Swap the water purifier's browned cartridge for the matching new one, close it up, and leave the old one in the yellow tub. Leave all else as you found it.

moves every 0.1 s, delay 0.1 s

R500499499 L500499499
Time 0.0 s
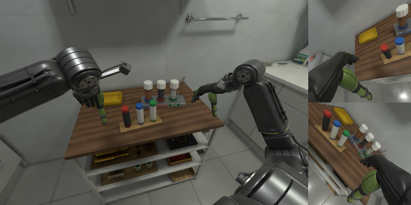C536 R552586363500600500446500584096t515488623i521606624m504606625r487607622l472604602e599592304 L449570339500600500553500415096t515512623i521394624m504394625r487393622l472396602e405538269 E468536

R500496499 L500496499
R499489498e500491500 L500490498e501491501
R499481498e500483499 L500481498e501482500
R499474499e500477500 L499475498e501477500
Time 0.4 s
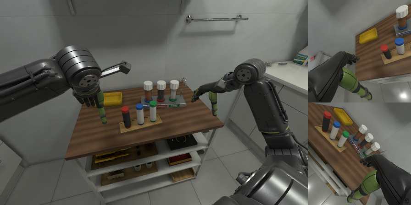C536 R552585363499600500446500584096t515488623i521606624m504606625r487607622l472604602e599592304 L449570339500600500553500415096t515512623i521394624m504394625r487393622l472396602e405539269 E468536

R500472499e501475502 L499473498e502476501
R500476499e500478500 L500476499e502478501
R500478498e500480499 L500478499e502479501
R500479498e500481499 L500479499e501479501
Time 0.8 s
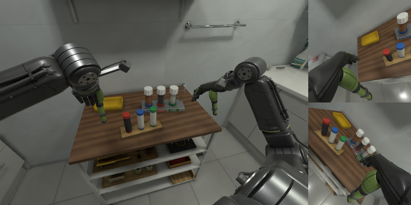C536 R552584363500600500446500584096t515488623i521606624m504606625r487607622l472604602e599590305 L449569339500600500553500415096t515512623i521394624m504394625r487393622l472396602e405537269 E468536

R499482499e499483498 L499482498e500481501
R499491499e498491497 L499491498e500488501
hold
R500499498 L500500498
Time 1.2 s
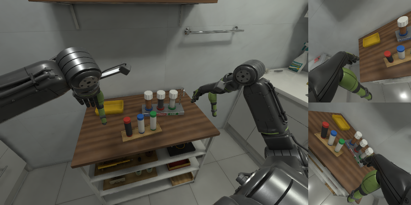C536 R552586363500600500446500584096t515488623i521606624m504606625r487607622l472604602e599592304 L449571339500600500553500415096t515512623i521394624m504394625r487393622l472396602e405538269 E468536

hold
hold
hold
B504498496
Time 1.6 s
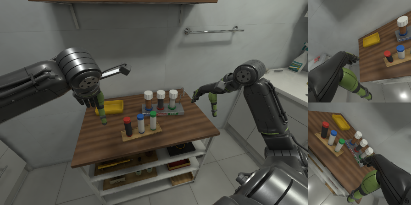C536 R552586363500600500446500584096t515488623i521606624m504606625r487607622l472604602e599592304 L449571339500600500553500415096t515512623i521394624m504394625r487393622l472396602e404538269 E468536

B514494489
B526490480
B536485471
B544481464
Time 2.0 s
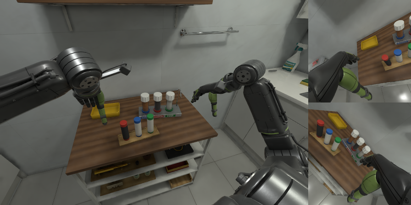C536 R552585364499600501446499584096t515488623i521606624m504606625r487607622l472604602e598592305 L449570340500600501553501415096t515512623i521394624m504394625r487393622l472396602e404538268 E468536

L499501503 B550478460
B554476457
B554476456
B552477457
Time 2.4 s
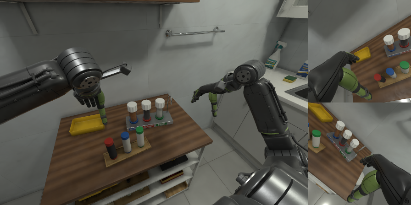C536 R553586363500600500446500584096t515488623i521606624m504606625r487607622l472604602e599592304 L450571339500600500553500415096t515512623i521394624m504394625r487393622l472396602e405538269 E468536

B548479461
B542482466
B533486473
B523490481
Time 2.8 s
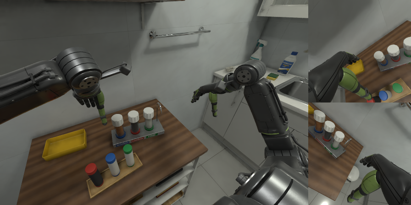C536 R553586362500600500446500584096t515488623i521606624m504606625r487607622l472604602e599592302 L450571338500600500553500415096t515512623i521394624m504394625r487393622l472396602e405538268 E468536

B512495490
hold
hold
hold
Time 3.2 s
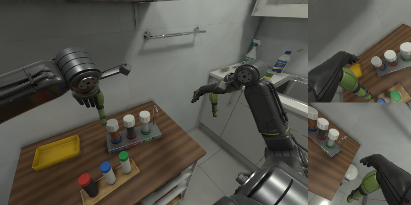C536 R552586362499600500446500584096t515488623i521606624m504606625r487607622l472604602e599592303 L450570338500600500553500415096t515512623i521394624m504394625r487393622l472396602e404538268 E468536

hold
hold
hold
hold
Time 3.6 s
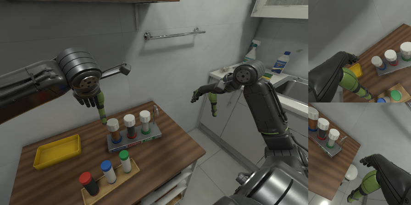C536 R552586363500600500446500584096t515488623i521606624m504606625r487607622l472604602e599592304 L449571339500600500553500415096t515512623i521394624m504394625r487393622l472396602e405538269 E468536

hold
hold
hold
hold
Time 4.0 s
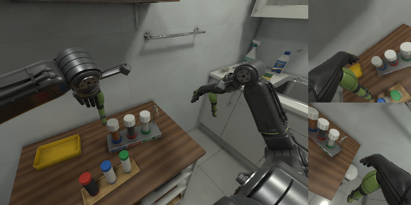C536 R552586363500600500446500584096t515488623i521606624m504606625r487607622l472604602e599592304 L449571339500600500553500415096t515512623i521394624m504394625r487393622l472396602e405538269 E468536

Ri501500500r500489501l500498501
Ri502500500m501500500r500458494l502476507
Ri502500500m502500500r502437467l506446496
Rm502500500r503449447l507439468
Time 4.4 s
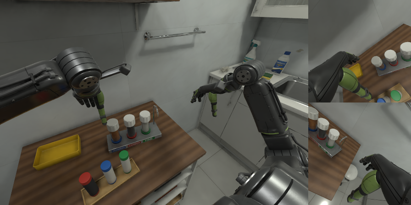C536 R552586363500600500446500584096t515488623i523605624m505606625r488563614l474577609e599592304 L449571339500600500553500415096t515512623i521394624m504394625r487393622l472396602e405538269 E468536

Rr502476456l505461455
Rr501496479l501489465
Rl500501483
Rr500500498
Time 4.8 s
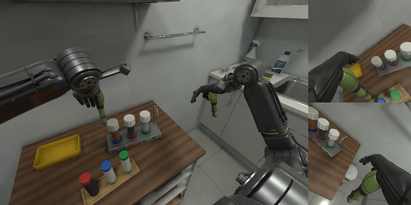C536 R552586363500600500446500584096t515488623i523606624m506606625r490539570l478539564e599592304 L449571339500600500553500415096t515512623i521394624m504394625r487393622l472396602e405538269 E468536

Rr500501496l501500497
Li501500500r500511501l500502501
Rr500500498 Li502500500m501500500r500542494l502524507
Rr500500499 Li502500500m502500500r502564467l506554496
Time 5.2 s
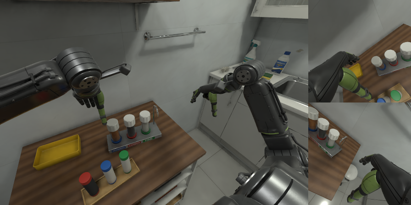C536 R552586363500600500446500584096t515488623i523606624m506606625r490540567l479539560e599592304 L449571339500600500553500415096t515512623i522395624m504394625r487409622l472402605e405538269 E468536

Lr503551448l507561468
Ll504538454
Ll502511463
Ll500500484
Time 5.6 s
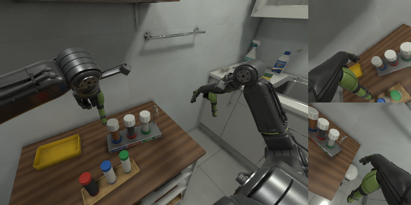C536 R552586363500600500446500584096t515488623i523606624m506606625r490540566l479539560e599592304 L449571339500600500553500415096t515512623i523394624m506394625r490460571l478461565e405538269 E468536

Rt500501500i501499500m500499500 Lt500499500i501501500m500501500r500499495l501500494
R494499499500502500500t500512501i501485501m500488500e503496500 L497503494t500488501i501515501m500512500l500500498
R485500499500504500500i500485501e508487500 L494509487i500515501
R471501499501509500500t500514501i500487500m500488500e509478504 L487518477t500486501i500513500m500512500r500500499
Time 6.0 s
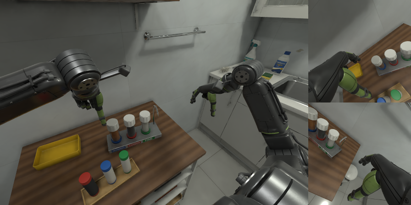C536 R549586363499600500449500586083t515497624i524593626m506597625r490540566l479539560e600589304 L448573337500600500553500415083t515503624i524407625m506403625r490459567l479461560e402539268 E468536

R457502499501514500500t500511500m500488500e502474515 L482525467t500488500i500512500m500512500
R456502499501514500500t500505500i500495500m500495500 L482525467t500487500i500512500m500512500
R466501499501512500500t500505500i500496500m500495500 L486520474t500488500i500505500m500512500
R474501499500511500500t500506500i500496500l500500499e498471516 L490516480t500495500i500505500m500505500
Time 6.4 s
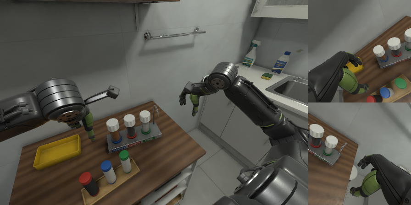C536 R535588363500600500464500593066t515506624i524587625m506588625r490540566l479539560e602579309 L442582326500600500553500415057t515490624i524419625m506416625r490459566l479461560e394544262 E468536

R477501499500511501500t501519499i499491500m500491499r500500498l500500498e486490520 L492514481t500497500m500505500
R476501499500511501500t500507500i500496500m500496499r500500499l500500499e474511524 L491514480t500496500
R467503499500514500500t500496500i500502500m501500500r500500501l500500501 L488517477t500499500i500501500
R457503499500518500500r500500501l500500501 L485521473t500489499i499506500m500506499r500500499l500500499
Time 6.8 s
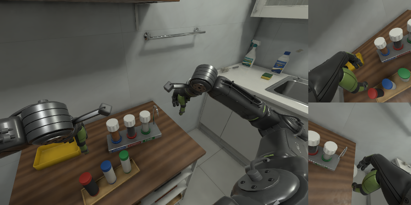C536 R524589363500600500481500598048t515518624i523580625m506582625r490540565l479539559e596574318 L438589318500600500553501416047t515484624i524422625m506422625r490459566l479461560e387549256 E468536

R453502498500519500500m500502501e442509535 L485521474t500501500i499500500m501500500l501500500
R458501497501518500500t500497500e460479529 L490515480t500502500i500499500
R467501498501517500500e475463523 L495508487
R471502499500516500500e474458520 L497506490t500502500m500499500
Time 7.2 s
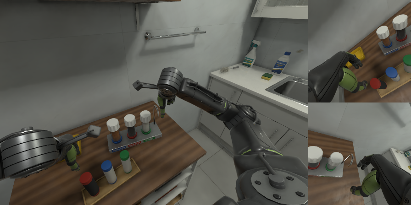C536 R506590363500600500509500600060t515509624i524585625m506585626r490540566l479539559e575577333 L434597308500600500553500415045t515483624i523423625m507423625r490460566l479461560e382554247 E468536

R466503499500517500500e465458519 L497504492
R459503500501520500500e454458517
R455503500501522500500
R450504500501524500500e436463507 Le500499501
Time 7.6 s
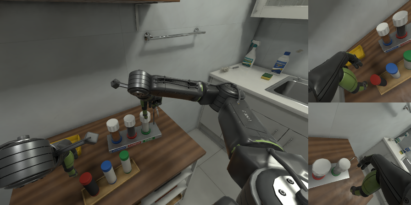C536 R490593364500600500536500593061t515509625i524585625m506585626r490540566l479539559e559560341 L432600306500600500553500415047t515484624i524423625m507422625r490460566l479461560e380556245 E468536

R445505499501526500500e428467500
R443503498501527501500e424472491
R442504498501525501500e422476481
R446506500501521501500e426483474
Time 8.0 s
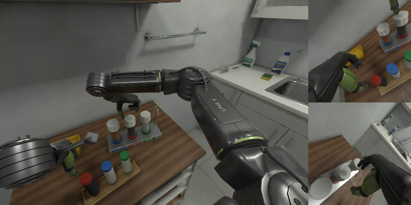C536 R463596363501600499572500569061t515509625i524585625m506585626r490540566l479539559e520542339 L432599306500600500554500416047t515484624i524423625m507422625r490460566l479461560e381555245 E468536

R452505500501517501500e434496471
R466508500501512501500e451507476
R481511499500508501500e469513484
R493508500500504501500e485509492
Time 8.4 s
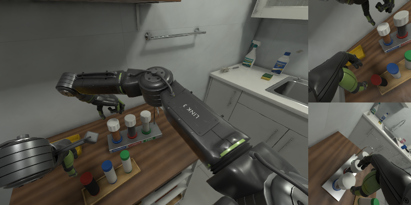C536 R448600364501600500585500553061t515509625i524585625m506585626r490540566l479539559e499543329 L433599306500600500553500416047t515484624i524423625m507422625r490460566l479461560e381554245 E468536

hold
hold
hold
R501499499
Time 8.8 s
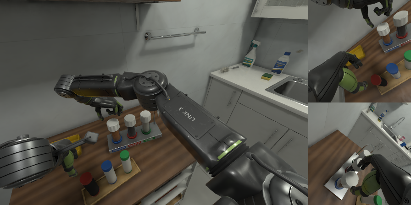C536 R447601364500600500585500553061t515509625i524585625m506585626r490540566l479539559e498544328 L432599306500600500553500415047t515484624i524423625m507422625r490460566l479461560e381554245 E468536

hold
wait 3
R502508499
R502516499
R502519499
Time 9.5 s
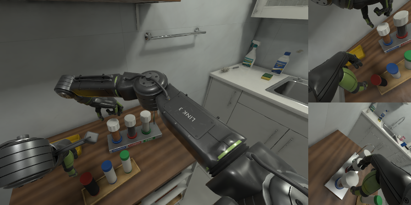C536 R447602363500600500585500553061t515509625i524585625m506585626r490540566l479539559e498545329 L432599306500600500553500416047t515484624i524423625m507422625r490460566l479461560e381555245 E468536

R502517499
R501515499
R501512499 L502498499
R501507499
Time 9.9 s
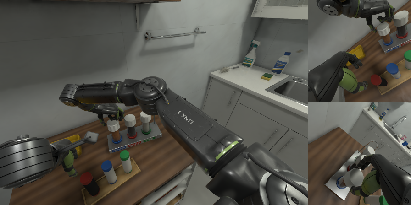C536 R447610363500600500585500553061t515509625i524585625m506585626r490540566l479539559e498549329 L432599306500600500554500416047t515484624i524423625m507422625r490460566l479461560e381554245 E468536

hold
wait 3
Rt500505500i500495500m500495500
hold
Rt500505500i500495500m500495500
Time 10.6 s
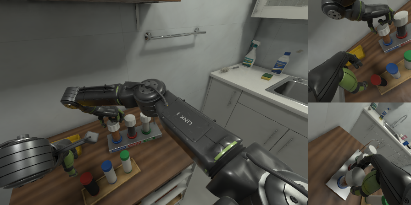C536 R447612363500600500585500553056t515511625i524582625m506582626r490540566l479539559e497550329 L433599306500600500553500416047t515484624i524423625m507422625r490460566l479461560e381554245 E468536

Rt500499500i500501500m500500499
Rt501515498i499493499m500492498r500501499l500500499
Rt502531493i499485498m500485496r500500497l501500497
Rt503543487i498478496m500479494
Rt503541487r500500497l501501497
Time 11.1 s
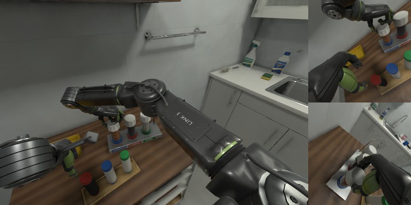C536 R447612363500600500585500553050t515515624i524580625m506580625r490540564l479539558e498550329 L433599306500600500553500416047t515484624i524423625m507422625r490460566l479461560e381554245 E468536

R501498499501497500500t504542486i498477495m499477493r500500497l501500497
R501498500501492500500r500500497l500500498
R501498500500484500500m500477493r500500497l500500498
R501498500500474500500e519489511
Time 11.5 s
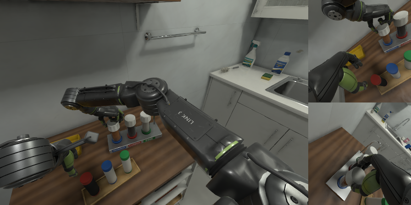C536 R447612363500600500580500559049t518516624i524580625m504579625r490540561l479539555e499550330 L433599306500600500553500416047t515484624i524423625m507422625r490460566l479461560e381554245 E468536

R501498502500463500500t499542486i498476495r500501497l500501498
R500499502500454499500
R500499502500448499500t497542486l500501498e541487516
R500499501500446499500i498477496r499501499
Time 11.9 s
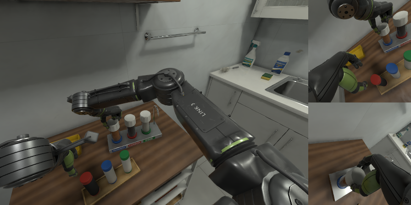C536 R447612363500600499526501597049t515515624i524579625m505579625r490541558l479540552e515543338 L432599306500600500553500415047t515484624i524423625m507422625r490460566l479461560e381554246 E468536

R501499501500447499500e545493512
R501500501500447499500
R502500501500449499500t504543486i498479496m500479494r500501499l500501499
R502500501500452499500e534502504
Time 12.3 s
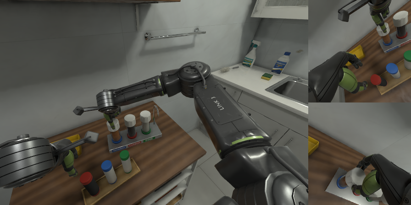C536 R447612363500600499459501591049t514514624i524578625m506578625r490541557l478541551e529542341 L432599306500600500553500416047t515484624i524423625m507422625r490460566l479461560e381554246 E468536

R502501501500456500500e525497501
R502501501499461500500
R502501501500465499500
R501502501500467499500
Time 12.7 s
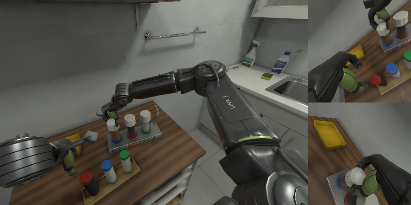C536 R447611363500600499413500550049t515514624i525578625m506578625r490542556l478542551e541541342 L432598306500600500553500416047t515484624i524423625m507422625r490460566l479461560e380554245 E468536

R501502501500467499500
R501502501499467499500e498535503
R501503501499467499500e493541501
R501503500499463498500e479540499
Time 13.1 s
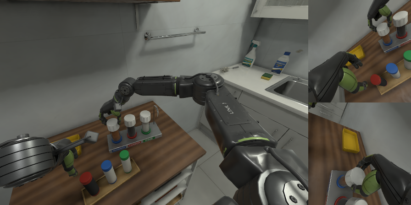C536 R446611364499600499400499497049t516514624i525578625m506578625r490542556l478542551e541555343 L432599306500600500553500416047t515484624i524423625m507422625r490460566l479461560e380554245 E468536

R501503500500456498500e466536495
R502504500499459498500
R502504499499469499500
R502503499500481499500
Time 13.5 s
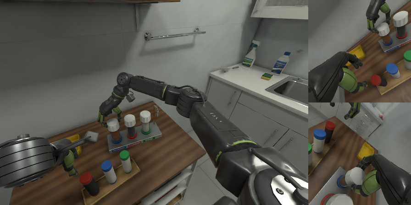C536 R446611364499600499414499448049t516514624i525578625m506578625r490542556l478542551e531564342 L432599306500600500554500416047t515484624i524423625m507422625r490460566l479461560e381554245 E468536

R502503499500492498500
hold
hold
R501499499500500500500
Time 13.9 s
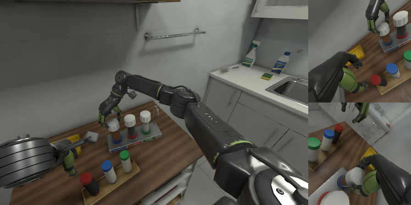C536 R447611364500600498421499439049t515514624i525578625m506578625r490542556l478542551e525564341 L433599306500600500553500416047t515484624i524423625m507422625r490460566l479461560e381554245 E468536

hold
hold
hold
R501501499501500499500t503538489i497481496m500482495r500501500 L500499499
R501503499502502498500t501517498i499492499m500492499
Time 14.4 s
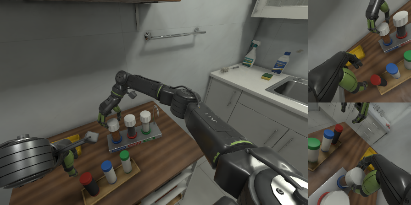C536 R447611363499600498421498439049t515514624i525578625m506578625r490542556l478542551e526564341 L433599306500600500553500416047t515484624i524423625m507422625r490460566l479461560e381554245 E468536

R501504500501507499500t500499500i500501500m500501500r500499500
R501503500501515499500t500497500i500503500m500503500r500499500
R501503501501528499500t500496499i500505500m500505500
R501501500501540500500t501492500i499508500m500508500r500500503l500499503
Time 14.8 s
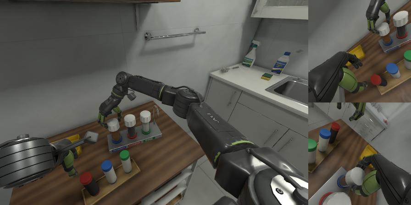C536 R447611364500600499415500448054t514512624i525580625m506580625r490542556l478542551e529565341 L432599306500600500553500415047t515484624i524423625m507422625r490460566l479461560e381554245 E468536

R501497499501543501500t501495500i499507500m500506500r500499504e534491503
R501495498501541502500t500499500i499502500m500501500l501498506
R500496498500539502500t500502500i499498500r500499506l501499503
R499498498500539501500
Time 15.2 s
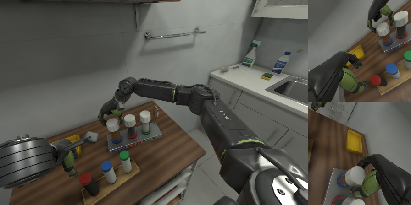C536 R447611364500600500401500512065t515506624i524587625m506586625r490541560l478540555e544561343 L432599306500600500554500416047t515484624i524423625m507422625r490460566l479461560e380554245 E468536

R499497499500541501500t500502500r500500504l500500502
R499497499500542501500r500500502
R500497499500546501500
R500497499501551501500r500500501l500500502
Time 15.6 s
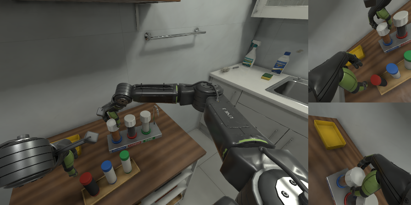C536 R447611363500600499426501567062t515508624i523585626m506585625r490540565l478540558e541559343 L432599306500600500553500416047t515484624i524423625m507422625r490460566l479461560e380555245 E468536

R499497499501554501500e461498497
R499498499501555501500
R500499499501556500500l501499501
R500499498500556500500e449503485
